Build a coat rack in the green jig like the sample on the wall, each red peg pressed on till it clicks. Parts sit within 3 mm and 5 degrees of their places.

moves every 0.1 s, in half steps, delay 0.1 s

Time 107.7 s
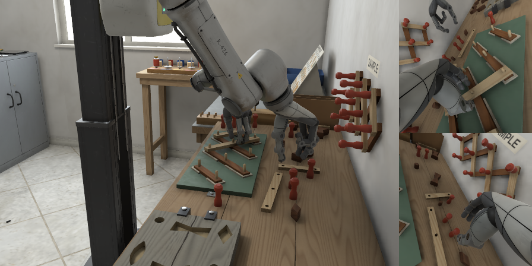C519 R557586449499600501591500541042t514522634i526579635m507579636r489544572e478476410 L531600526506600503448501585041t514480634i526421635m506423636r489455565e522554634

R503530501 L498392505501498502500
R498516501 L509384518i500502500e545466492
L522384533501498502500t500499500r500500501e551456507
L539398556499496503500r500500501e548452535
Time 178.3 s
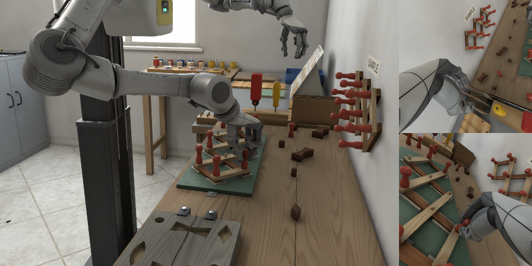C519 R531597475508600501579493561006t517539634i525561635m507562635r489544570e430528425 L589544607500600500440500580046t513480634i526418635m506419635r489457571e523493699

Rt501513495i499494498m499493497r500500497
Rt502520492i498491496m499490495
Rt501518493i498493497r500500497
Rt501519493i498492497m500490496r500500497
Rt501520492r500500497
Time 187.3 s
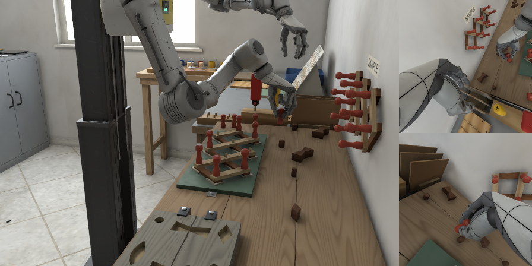C519 R567587544502600499599498486005t517539634i525560635m507561635r489546561e487563483 L589544608500600500440500580046t513480634i526418635m506419635r489457571e523493699

R413496413496544502500t500509497i499495498m499496498e422518485
R413496413496544502500t500510497m499495498r500501500e421514488
R414496412494544501500t500510497r500501499
R415494414494544501500t500510497e403514518
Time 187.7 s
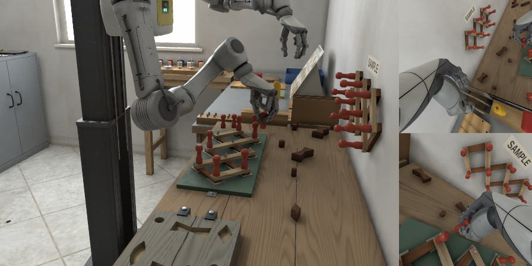C519 R550585525502600497590497456004t517540634i526560635m506561635r488546561e469567478 L589544608500600500440500580046t513480634i526418635m506419635r489457571e523493699

R416496415496542502500t500509497e385518548
R418498419496538502500t500509497e380514564
R424504425494532501500t499509497e392506560
R433510434494526501500t499509497e412496538
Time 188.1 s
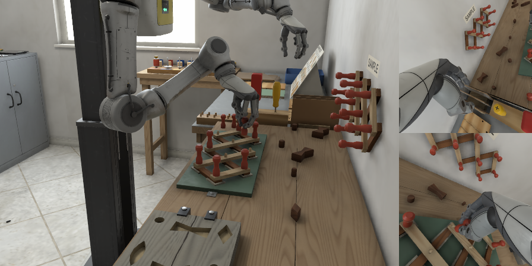C519 R533584507500600495573497432004t517540634i526560635m506561635r488547560e445570485 L589544608500600500440500580046t513480634i526418635m506419635r489457571e523493699

R448520446496518502500t499509497
R462526459498514501500t499509497
R475528475t499509497
R486526487497504499500t499509497
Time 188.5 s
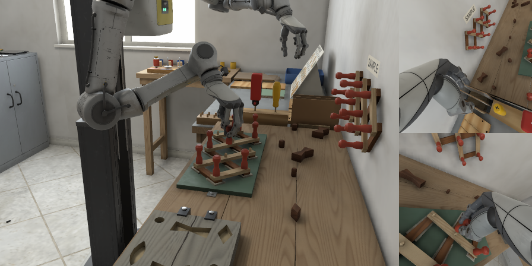C519 R522588496499600494562496422004t517540634i526560635m506561635r488547560e430568489 L589544608500600500440500580046t513480634i526418635m506419635r489457571e523493699

R493516495t499509498
Rt499509498
Rt499509497
Rt499508497i499496499m500496498
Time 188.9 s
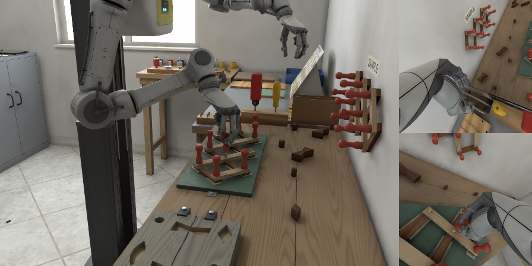C519 R520591494499600492561495421004t517540634i526560635m506561635r488547560e426567488 L589544608500600500440500580046t513480634i526418635m506419635r489457571e523493699

Rt498504498i499497499m500498499
R497504499t498503499r500499501
R497508499497500499500t498505498m500497498
R496508497t498509497i499496499m500496498
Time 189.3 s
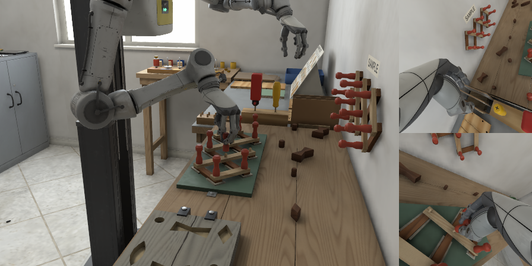C519 R520592494499600492561495421005t517539634i525560635m506561635r488546560e426567488 L589544608500600500440500580046t513480634i526418635m506419635r489457571e523493699

R498508496t498510497r500501500
R499510498t498510497m500496498
R499510498t498509497i499495498
R497512499t498509497m500495498r500500499
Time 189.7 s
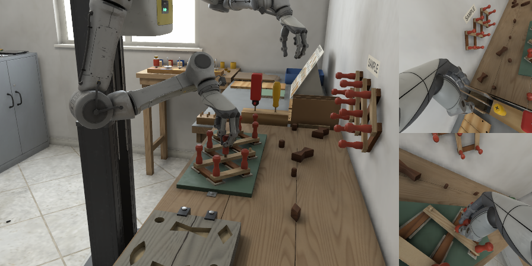C519 R520594494499600491561493421004t517540634i525560635m506561635r488547561e426567488 L589544608500600500440500580046t513480634i526418635m506419635r489457571e523493699

R497512499t498509497
Rt498509497
Rt498509497
R498504496t497509497i499496499
